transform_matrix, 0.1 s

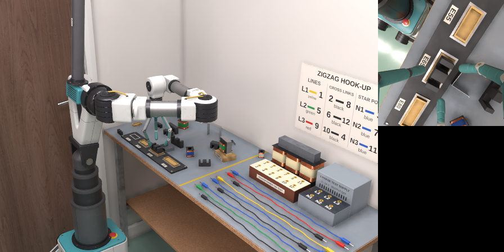R 345 -81 866, 0 2 -100, 100 4 0, 68, tips 0 -36 200, 36 21 200, -38 22 199. Base. Camera -622 -1761 1837, 51 75 -42, 82 -57 0
matrix: -0.045 0.999 0.001 0.345 0.999 0.045 0.018 -0.081 0.018 0.002 -1.000 0.866; gripper: 0.068; thumb: 0.000 -0.036 0.200; index: 0.036 0.021 0.200; middle: -0.038 0.022 0.199
base: 0.000 0.000 0.000

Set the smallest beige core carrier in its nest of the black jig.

matrix: -0.045 0.999 -0.001 0.345 0.999 0.045 0.018 -0.080 0.018 0.000 -1.000 0.870; gripper: 0.069; thumb: 0.000 -0.039 0.200; index: 0.035 0.020 0.200; middle: -0.037 0.021 0.199
